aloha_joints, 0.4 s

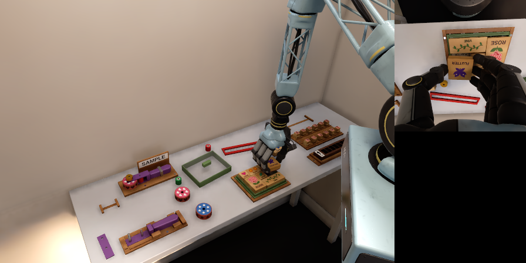R joints 56 59 2 121 -68 1 -32, 354 -402 82, 1 0 -100, 70 71 1, 52, tips 0 -39 176, 30 36 178, 0 36 178, -30 36 178. Torso joints 777. Base. Camera 302 582 915, 29 -76 -59, -94 -35 0
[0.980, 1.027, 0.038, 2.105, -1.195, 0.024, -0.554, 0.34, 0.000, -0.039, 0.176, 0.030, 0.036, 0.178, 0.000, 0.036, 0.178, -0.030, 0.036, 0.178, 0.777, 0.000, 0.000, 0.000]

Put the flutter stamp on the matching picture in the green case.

[0.969, 1.039, 0.028, 2.098, -1.234, 0.015, -0.596, 0.24, 0.000, -0.031, 0.175, 0.030, 0.033, 0.178, 0.000, 0.032, 0.177, -0.030, 0.032, 0.177, 0.777, 0.000, 0.000, 0.000]
